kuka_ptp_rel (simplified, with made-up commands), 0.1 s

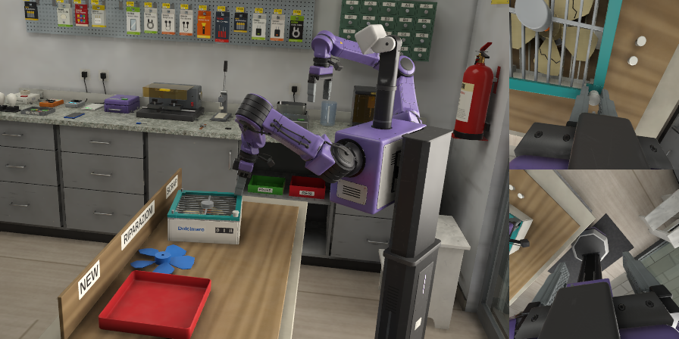R joints 154 34 65 94 96 128 -171, 407 -119 450, 0 0 -100, 0 -100 0, 94. L joints 134 38 38 116 -59 -74 122, 493 231 124, 16 14 -98, 65 -76 0, 20. Torso joints 721. Base. Camera -708 1564 787, 62 -73 -31, -75 -66 5

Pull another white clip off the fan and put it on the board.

R: PTP_REL {A1 0.01, A2 0.15, A3 0.02, A4 0.20, A5 0.01, A6 -0.09, A7 0.12}
L: PTP_REL {A1 0.29, A2 0.21, A3 0.42, A4 -0.51, A5 1.73, A6 -1.01, A7 -0.82}
L: GRIP(0.4)
